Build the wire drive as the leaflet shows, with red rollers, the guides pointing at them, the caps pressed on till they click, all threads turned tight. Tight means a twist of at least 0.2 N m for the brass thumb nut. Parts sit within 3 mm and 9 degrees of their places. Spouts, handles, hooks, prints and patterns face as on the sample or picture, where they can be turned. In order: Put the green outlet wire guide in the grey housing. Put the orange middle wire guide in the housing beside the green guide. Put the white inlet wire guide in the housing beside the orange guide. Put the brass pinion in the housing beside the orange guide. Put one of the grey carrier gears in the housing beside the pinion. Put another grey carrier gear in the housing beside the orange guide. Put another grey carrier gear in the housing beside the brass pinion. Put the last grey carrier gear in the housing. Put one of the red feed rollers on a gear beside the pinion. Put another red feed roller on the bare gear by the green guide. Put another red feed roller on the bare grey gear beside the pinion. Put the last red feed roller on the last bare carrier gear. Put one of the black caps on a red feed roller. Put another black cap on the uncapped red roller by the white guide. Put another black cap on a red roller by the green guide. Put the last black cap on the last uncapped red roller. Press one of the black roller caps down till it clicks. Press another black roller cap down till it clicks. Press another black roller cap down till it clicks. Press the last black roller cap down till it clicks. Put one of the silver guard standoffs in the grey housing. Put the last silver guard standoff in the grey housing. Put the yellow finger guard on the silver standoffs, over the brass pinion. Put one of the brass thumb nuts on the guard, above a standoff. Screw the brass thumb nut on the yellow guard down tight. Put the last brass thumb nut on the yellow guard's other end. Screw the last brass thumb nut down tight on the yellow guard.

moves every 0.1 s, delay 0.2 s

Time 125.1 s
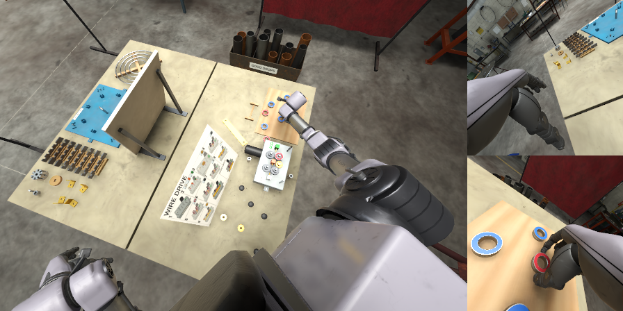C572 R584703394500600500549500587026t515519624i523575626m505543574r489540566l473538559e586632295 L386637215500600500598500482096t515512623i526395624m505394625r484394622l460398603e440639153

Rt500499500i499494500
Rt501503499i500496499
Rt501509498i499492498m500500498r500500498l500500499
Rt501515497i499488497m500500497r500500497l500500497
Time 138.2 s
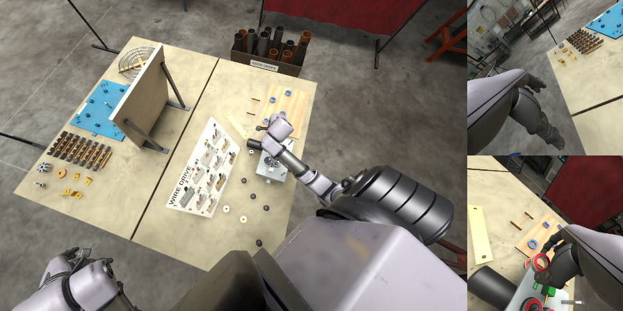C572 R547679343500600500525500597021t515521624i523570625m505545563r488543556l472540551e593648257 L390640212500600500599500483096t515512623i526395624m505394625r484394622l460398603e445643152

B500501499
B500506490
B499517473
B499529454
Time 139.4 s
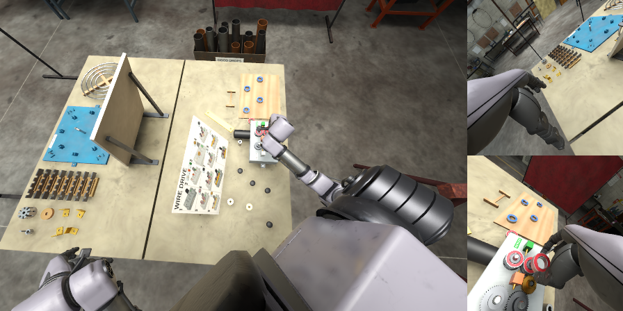C572 R547673343500600500526500597021t515521624i523570625m505545563r488543556l472540551e592641257 L388634214500600500598500482096t515512623i526395624m505394625r484394622l460398603e442637154

hold
hold
hold
R500500499
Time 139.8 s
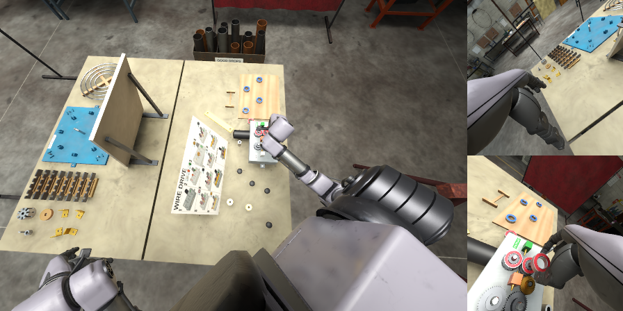C572 R546673344500600500525500597021t515521624i523570625m505545563r488543556l472540551e591641258 L388634214500600500598500482096t515512623i526395624m505394625r484394622l460398603e442637153

R499501493500499500500
R498503486500497500500
R497506477500496500500
R497508471500496500500
R496511469500496500500
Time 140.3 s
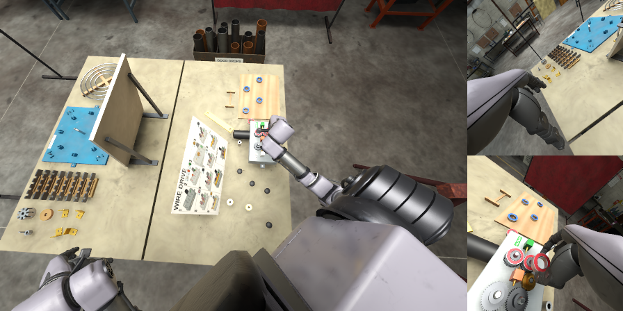C572 R546674340500600500523500597021t515521624i523571625m505545563r488543556l472540551e591642251 L388634214500600500598500482096t515512623i526395624m505394625r484394622l460398603e442637153

R496514472500496500500
R497514481500497500500
R499512491500498500500
R500507497
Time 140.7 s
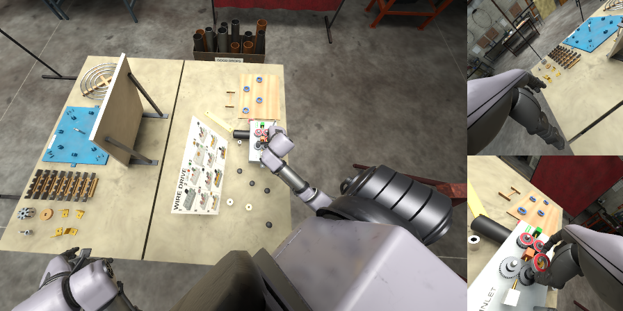C572 R544679328500600500517500599021t515521624i523570625m505545563r488543556l472540551e587642237 L388634214500600500598500482096t515512623i526395624m505394625r484394622l460398603e442637153

hold
hold
hold
R500502502499500500500
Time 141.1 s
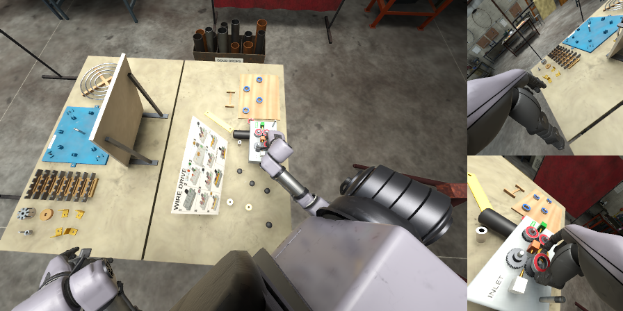C572 R544681327500600500516500599021t515521624i523570625m505545563r488543556l472540551e587642235 L388634214500600500598500482096t515512623i526395624m505394625r484394622l460398603e442637153

R499505503
R499506502
R499506500
R499508500
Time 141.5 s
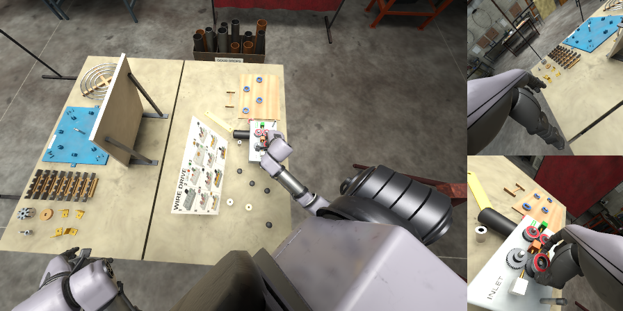C572 R544683328500600500516500599021t515521624i523571625m505545563r488543556l472540551e587642236 L388634214500600500598500482096t515512623i526395624m505394625r484394622l460398603e442637153

R500509500
R500506500
hold
hold
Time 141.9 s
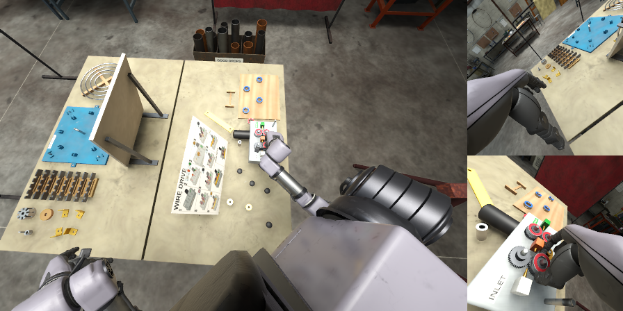C572 R544686327500600499516501599021t515521624i523570625m505545563r488543556l472540551e586642236 L388634214500600500598500482096t515512623i526395624m505394625r484394622l460398603e442637153

hold
Rt501507499i499494499
Rt500501500i500499500
Rt500499500i500501500
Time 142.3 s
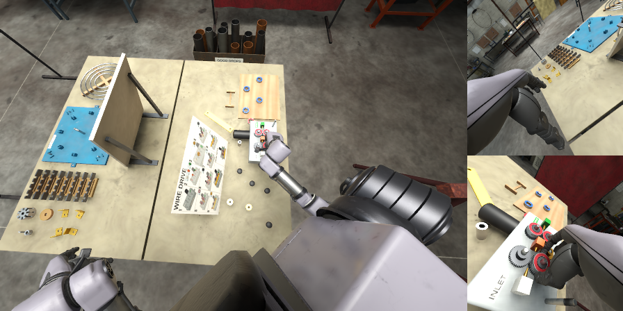C572 R544686327500600499516500599021t515521624i523571625m505545563r488543556l472540551e586642236 L388634214500600500598500482096t515512623i526395624m505394625r484394622l460398603e442637153

hold
Rt500499500i500501500
Rt500499500
Rt500497500i500503500
hold
Rm500499503r500499503l500499502
Rm500500506r500498506l500499504
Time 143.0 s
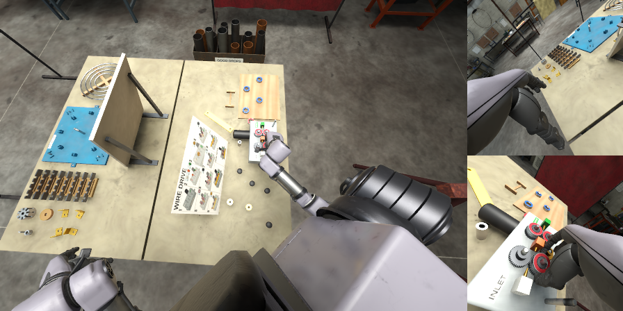C572 R544686327500600500516500599027t514518624i523574626m505545563r488543556l472540551e586642236 L388634214500600500598500482096t515512623i526395624m505394625r484394622l460398603e442637153

R500495500m500500506r500498506l500499505
R500485500m500500506r500499506l500499505
R499475502500496500500m500499505l500499504
R498469505500490500500r500500503
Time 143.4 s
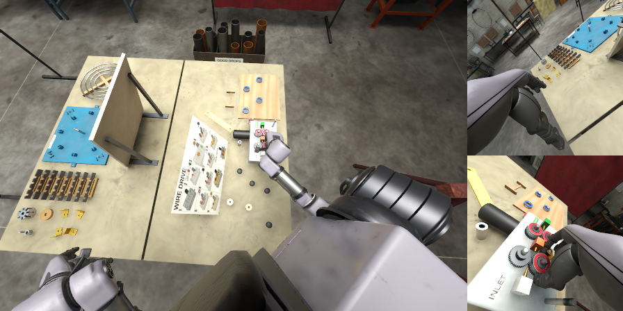C572 R544685327500600499516500599028t514517624i523576626m505544569r489540562l473538556e586642236 L388634214500600500598500482096t515512623i526395624m505394625r484394622l460398603e442637153

R497469510500485500500m500500502
R495475515500482500500
R493483519500480500500
R492488522500480501500
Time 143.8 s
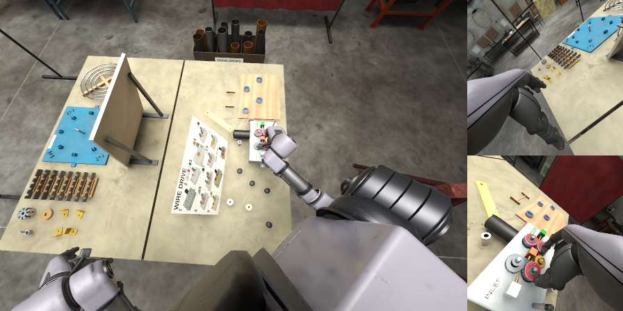C572 R543673330500600500500500600028t514516624i523576626m505543574r489540566l473538559e594640245 L388634214500600500598500482096t515512623i526395624m505394625r484394622l460398603e442637153

R492492523500480501500
R492496523500481500500
R491499524500480500500
R491501526500480500500
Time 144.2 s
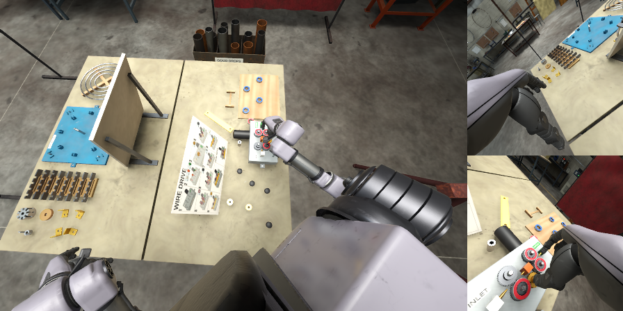C572 R540668339500600500472500596028t514516624i523576626m505543574r489540566l473538559e606634262 L388634214500600500598500482096t515512623i526395624m505394625r484394622l460398603e442637153

R492503525500481501500
R491504525500481501500
R491506524500481500500
R490508525500480500500
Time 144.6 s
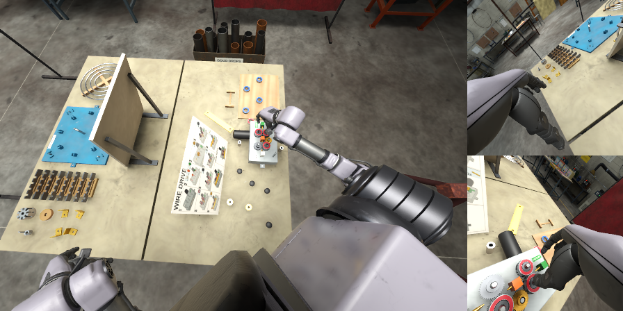C572 R536669350500600499446501584028t514516624i523576626m505543574r489540566l473538559e609627276 L388634214500600500598500482096t515512623i526395624m505394625r484394622l460398603e442637153

R491511525500480501500
R491513525500480501500
R492514525501481500500
R491516524501481500500
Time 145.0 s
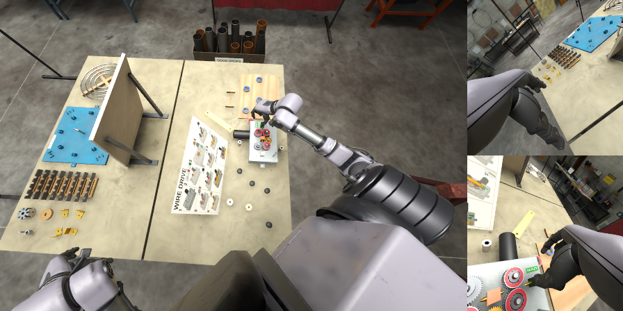C572 R532673360500600499424501565028t514516624i523576626m505543574r489540566l473538559e603627286 L388634214500600500598500482096t515512623i526395624m505394625r484394622l460398603e442637153

R492519522500480500500
R493522521500480500500
R493524519501481500500
R494528516501482500500
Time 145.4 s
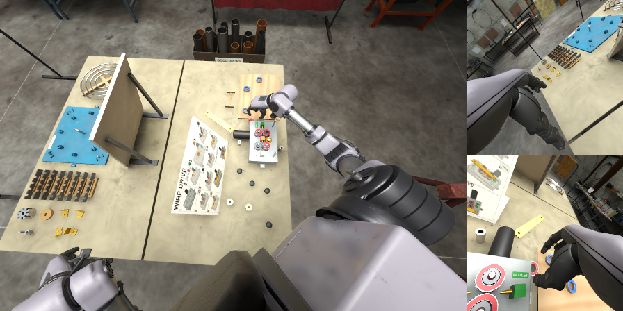C572 R529680370500600499409501541028t514516624i523576626m505543574r489540566l473538559e591629294 L388634214500600500598500482096t515512623i526395624m505394625r484394622l460398603e442637153

R495527511500485500500
R497522506500489500500
R499516502501493499500
hold
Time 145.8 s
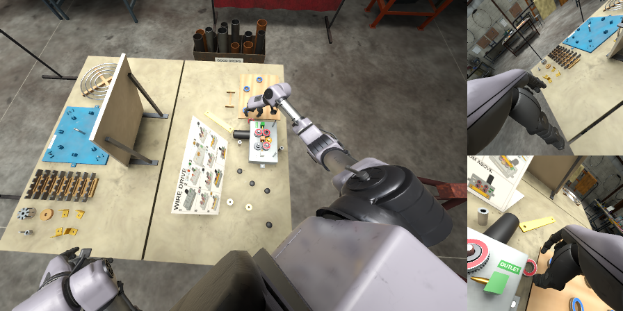C572 R526691376500600499402500518028t514516624i523576626m505543574r489540566l473538559e577629301 L388634214500600500598500482096t515512623i526395624m505394625r484394622l460398603e442637153

hold
R501500500500500500500
hold
hold
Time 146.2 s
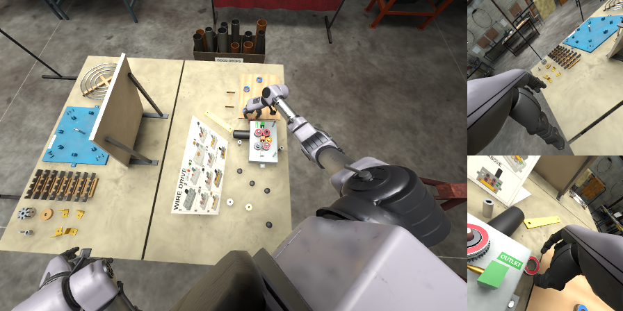C572 R526694377500600500401500514028t514516624i523576626m505543574r489540566l473538559e576629302 L388634214500600500598500482096t515512623i526395624m505394625r484394622l460398603e442637153

R501508497t500497500i500504500
R501517493
R500518493
R500514497t501499500
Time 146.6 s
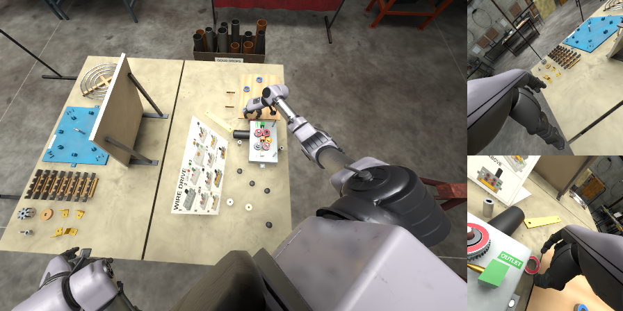C572 R527696376500600500401500514030t514515624i523578626m505543574r489540566l473538559e575630301 L388634214500600500598500482096t515512623i526395624m505394625r484394622l460398603e442637153

R500508501
R500506501
hold
hold
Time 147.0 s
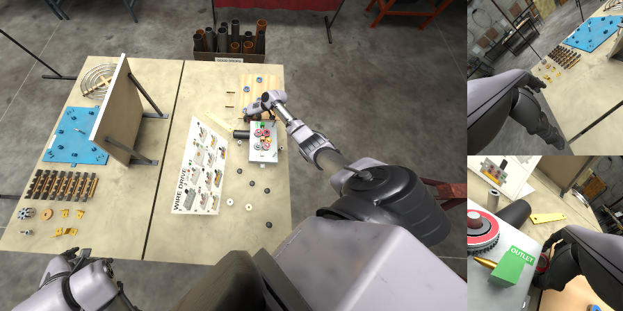C572 R527702375500600500401500514033t515514624i523579626m505543574r489540566l473538559e573630301 L388634214500600500598500482096t515512623i526395624m505394625r484394622l460398603e442637153

hold
Rt500504500i500497500
Rt500505500i500495500
Rt500505500
Rt500504500i500495500
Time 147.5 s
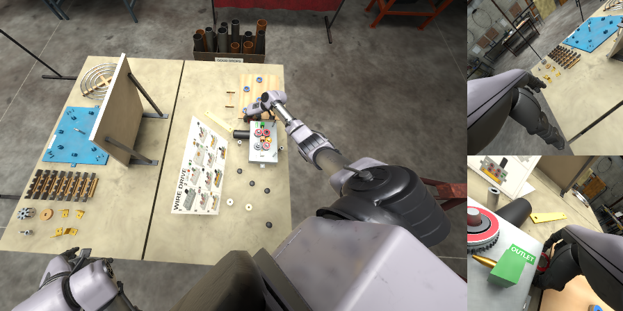C572 R527702375500600500401500514029t515516624i523577626m505543574r489540566l473538559e573630301 L388634214500600500598500482096t515512623i526395624m505394625r484394622l460398603e442637153

Rt500504500i500495500
Rt500504500
Rt500504500i500501500
Rt500504499i500496499
Rt500508498i499491498m500500498r500500498l500500498
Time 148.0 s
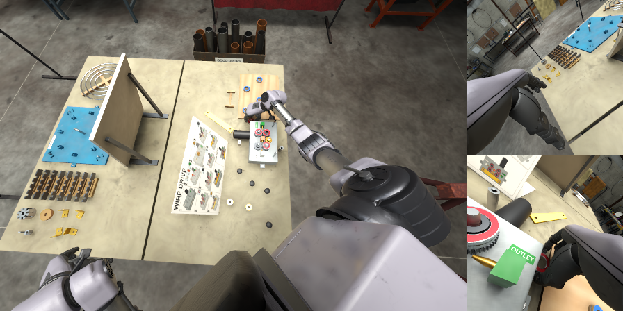C572 R527702375500600500401500514023t515520625i523573626m505543574r489540566l473538559e573630301 L388634214500600500598500482096t515512623i526395624m505394625r484394622l460398603e442637153

Rt501511498i499486497m500500497r500500497
R500495500t501511498m500500497r500500497l500500497
R500486500t502512498i499487497m500500497r500500497
R500474500m500500497r500500497l500500498
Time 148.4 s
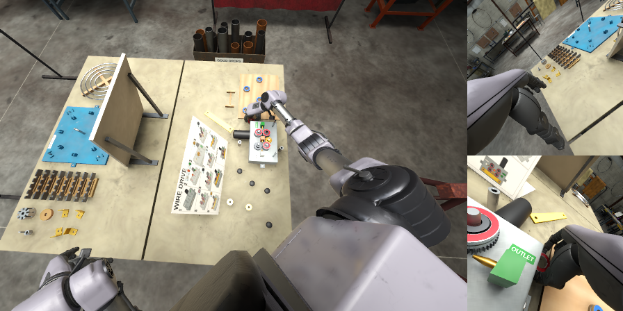C572 R527702375500600500401500514021t514521624i523571625m505544571r489540563l473538557e574630300 L388634214500600500598500482096t515512623i526395624m505394625r484394622l460398603e442637153

R500463500500501500500m500500497r500500497l500500498
R500463499500506500500m500500497r500501497l500500498
R501474497500513501500
R501485493500518501500t503513497m500500497r500501497l500501498
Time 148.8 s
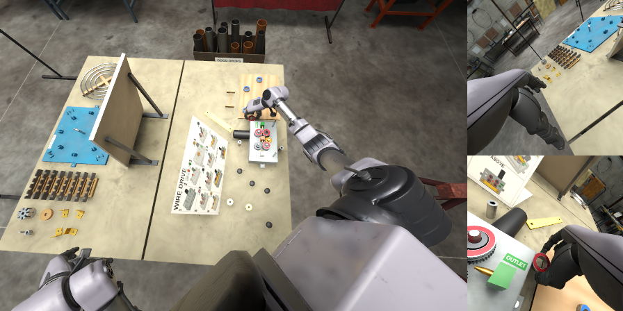C572 R527690375500600500401500515021t514521624i523571625m505544568r489540560l473538555e581629299 L388634214500600500598500482096t515512623i526395624m505394625r484394622l460398603e442637153

R501489491500519500500
R501491490500519500500
R502491489500519500500m500501498r500501499l500501499
R502493487500519500500
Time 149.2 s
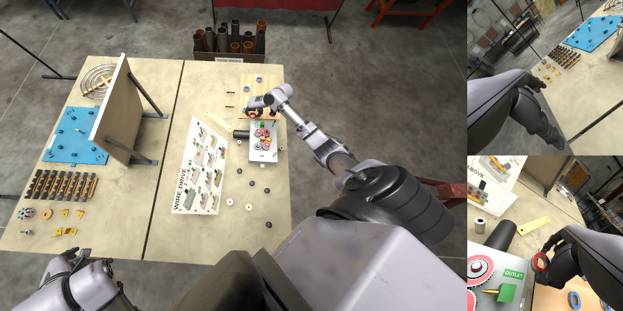C572 R527683372500600500408500539021t515522624i523571625m505544565r488542556l473538553e589631292 L388634214500600500598500482096t515512623i526395624m505394625r484394622l460398603e442636153

R502493486500520500500
R502494485500520501500r500501500l500501499
R502494484500519501500
R502494483499519500500
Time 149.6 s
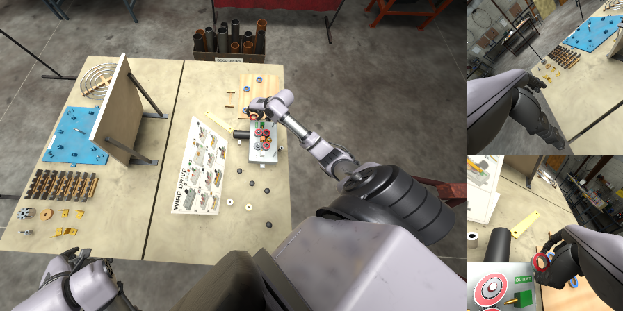C572 R528680366500600500423500564021t515522624i523571625m505545563r488543556l472539552e593634284 L388634214500600500598500482096t515512623i526395624m505394625r484394622l460398603e442637153

R502494482499519500500
R503495481500519500500
R504496480500519500500
R503497479500520500500
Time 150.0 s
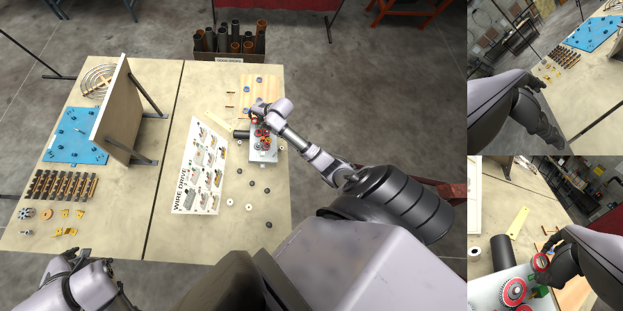C572 R529678359500600500443500582021t515522624i523571625m505545563r488543556l472540551e593637274 L388634214500600500598500482096t515512623i526395624m505394625r484394622l460398603e442637153

R503497478500519499500
R503497476500519499500
R504498474499519500500
R504499473499519500500
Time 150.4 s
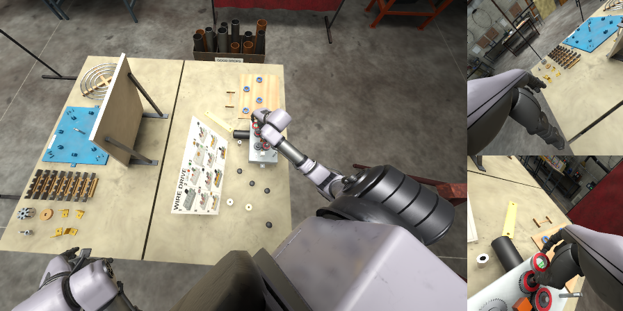C572 R530676350500600501469499595021t515522624i523571625m505545563r488543556l472540551e587642261 L388634214500600500598500482096t515512623i526395624m505394625r484394622l460398603e442637153

R504501471500519499500
R504503469500518500500
R504507468500517500500
R504511474500514499500
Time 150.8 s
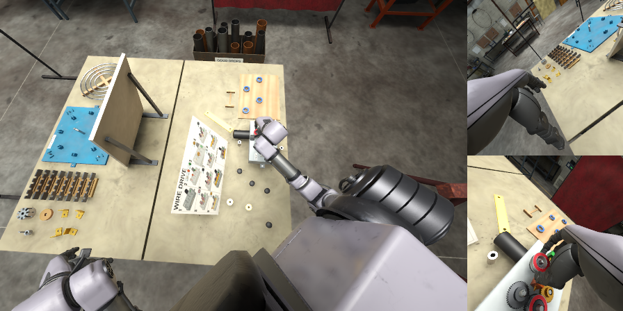C572 R532676338500600500496500600021t515522624i523571625m505545563r488543556l472540551e578645246 L388634214500600500598500482096t515512623i526395624m505394625r484394622l460398603e442637153

R502515483499510499500
R501512492500506500500
R501506497
hold
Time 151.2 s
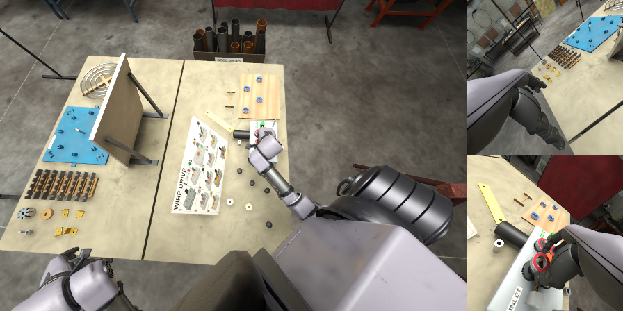C572 R533680329500600500515500599021t515522624i523571625m505545563r488543556l472540551e572645235 L388634214500600500598500482096t515512623i526395624m505394625r484394622l460398603e442637153

hold
hold
R500501500499500500500
R500504500
R500506501
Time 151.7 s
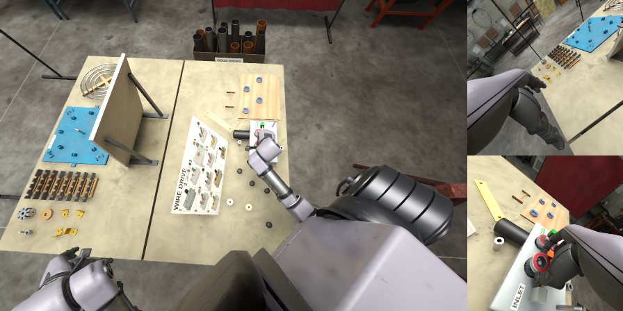C572 R533681328500600500516500599021t515522624i523571625m505545563r488543556l472540551e571645234 L388634214500600500598500482096t515512623i526395624m505394625r484394622l460398603e442637153

R500506500
R500508500
R500509500
R500506500
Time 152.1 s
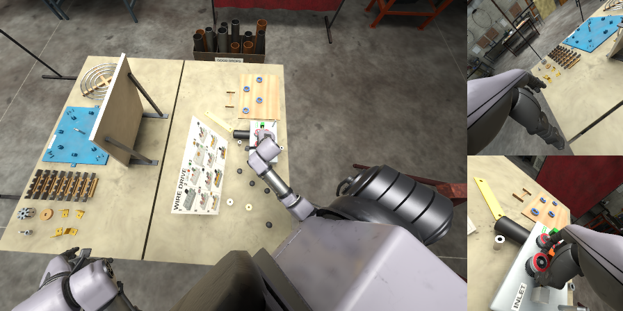C572 R533684328500600500516500599021t515522624i523571625m505545563r488543556l472540551e572645235 L388634214500600500598500482096t515512623i526395624m505394625r484394622l460398603e442637153

hold
hold
hold
Rt501506499i499494499
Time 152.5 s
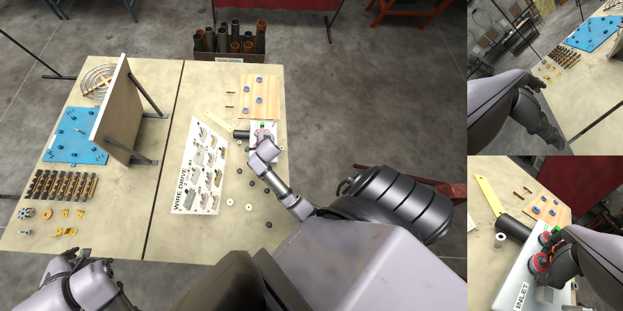C572 R533686328500600500516500599021t515521624i523571625m505545563r488543556l472540551e572645234 L388634214500600500598500482096t515512623i526395624m505394625r484394622l460398603e442637153

Rt501500500i500499500
Rt500499500i500501500
hold
Rt500499500i500501500
Ri500501500
Rt500497500i500503500
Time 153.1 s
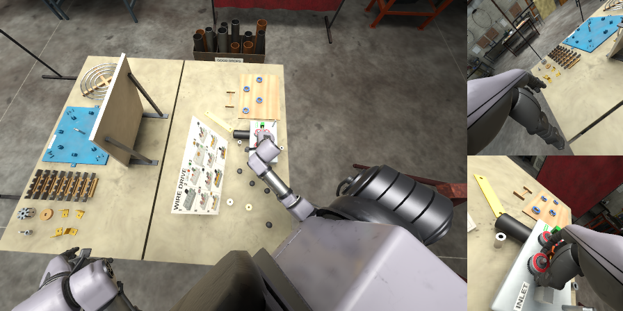C572 R533686328500600500516500599024t515520624i523573626m505545563r488543556l472540551e572645234 L388634214500600500598500482096t515512623i526395624m505394625r484394622l460398603e442637153

Rt500498500i500502500
Rm500499504r500498503l500499503
Rm500500506r500499505l500499504
R500497500i500501500m500500506r500499505l500499504
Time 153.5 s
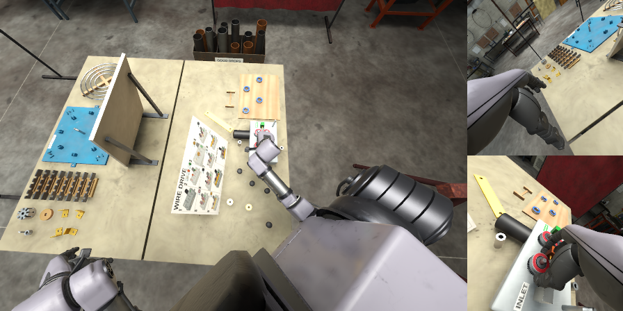C572 R533686328500600500516500599027t515517624i523575626m505545563r488543556l472540551e572645234 L388634214500600500598500482096t515512623i526395624m505394625r484394622l460398603e442637153

R500490500m500500506r500499506l500499504
R502481496500497500500m500499505l500499504
R506474490500494500500r500499504l500499503
R511474483500491500500m500500502l500499502
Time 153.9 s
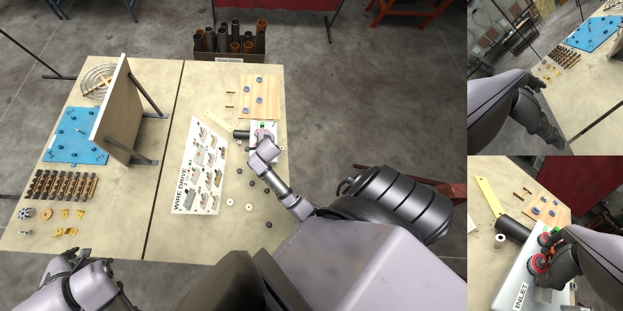C572 R533683328500600500515500599028t515517624i523576626m505544571r489541563l473538557e572645234 L388634214500600500598500482096t515512623i526395624m505394625r484394622l460398603e442637153

R514478479500489500500
R512485481500490500500
R508491487500493500500
R504496493500495500500
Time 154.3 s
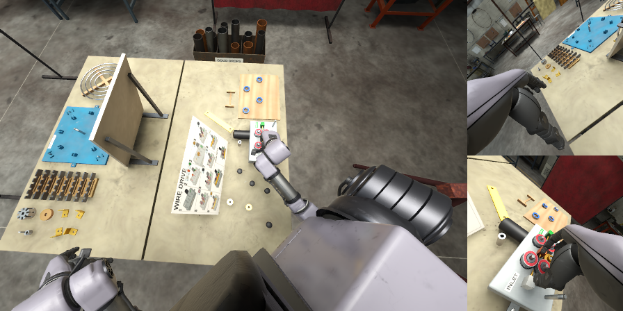C572 R538673321500600500502500600028t515517624i523576626m505544574r489540566l473537559e580642227 L388634214500600500598500482096t515512623i526395624m505394625r484394622l460398603e442637153

hold
hold
hold
R500500500
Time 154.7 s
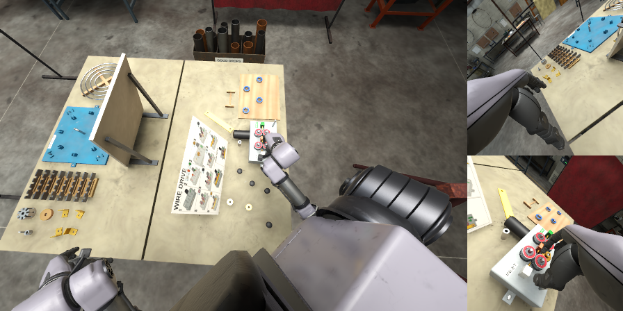C572 R539672318500600500496500600028t515517624i523576626m505544574r489540566l473537559e582641226 L388634214500600500598500482096t515512623i526395624m505394625r484394622l460398603e442637153

B498506496
B493518488
B488531480
B484543472
B482551467
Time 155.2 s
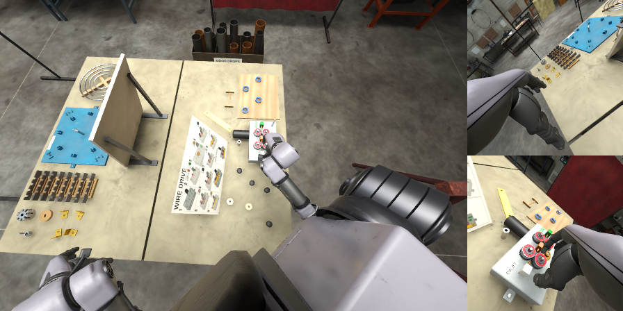C571 R539671315500600500497500600028t515517624i523576626m505544574r489540566l473537559e580641219 L387634213500600500598500481096t515512623i526395624m505394625r484394622l460398603e438637150

B480558462
B478561460
B478560461
B480556463
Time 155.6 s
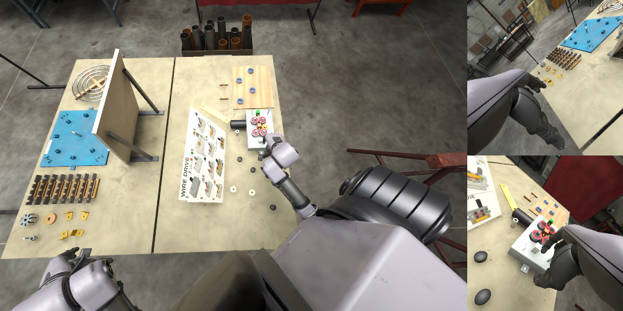C571 R540675314500600500499500600028t515517624i523576626m505544574r489540566l473537559e579644216 L386638214500600500598500479096t515512623i526395624m505394625r484394622l460398603e436640150

B483550467
B486540474
B490528481
B494515490
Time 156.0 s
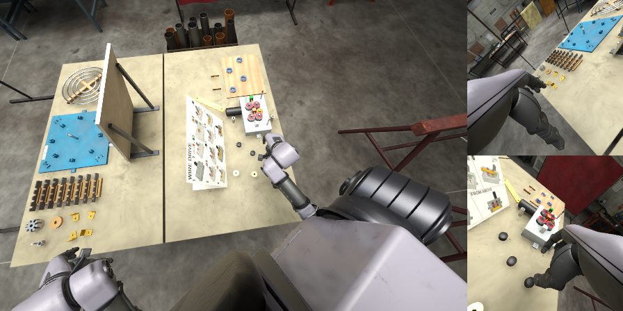C572 R537673311500600500497500600028t515517624i523576626m505544574r489540566l473537559e579642217 L385635209500600500598500482096t515512623i526395624m505394625r484394622l460398603e437638147

hold
hold
hold
hold
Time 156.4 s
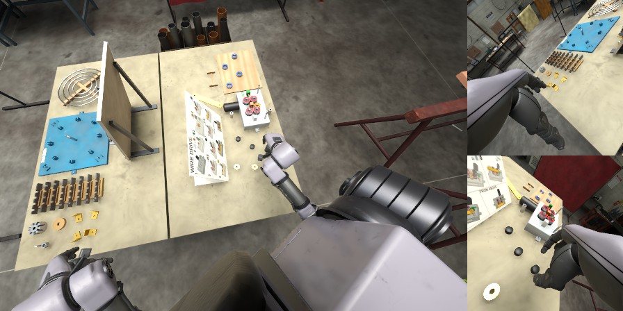C571 R540678319500600500495500600028t515517624i523576626m505544574r489540566l473537559e585647227 L390641214500600500599500483096t515512623i526395624m505394625r484394622l460398603e445643153

hold
hold
hold
Rt500499500i500502500m500500501
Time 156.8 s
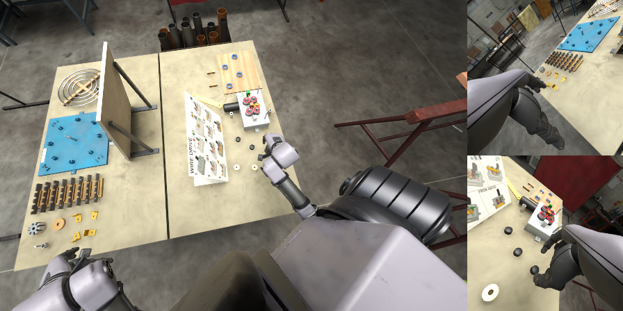C572 R541677313500600500496500600028t515517624i523576626m505544574r489540566l473537559e585646221 L390639209500600500598500482096t515512623i526395624m505394625r484394622l460398603e444642148

Rt500493502i501509502m500501512
Rt500483502i501516502m500514535
Rt500476499i502523499m500537546
Rt501479497i502519497m500557535
Rm500546515
Rm500527502
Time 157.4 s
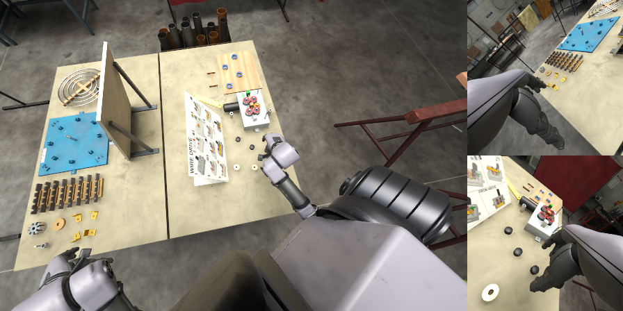C572 R541677313500600500496500600071t515497625i525598627m505568619r489540566l473537559e585646221 L390639209500600500598500482096t515512623i526395624m505394625r484394622l460398603e444642148

Rm500510499
hold
R502501497500499500500t500503501i500497501m500496500
R505502491500496500500t500506501i499493501m500492500
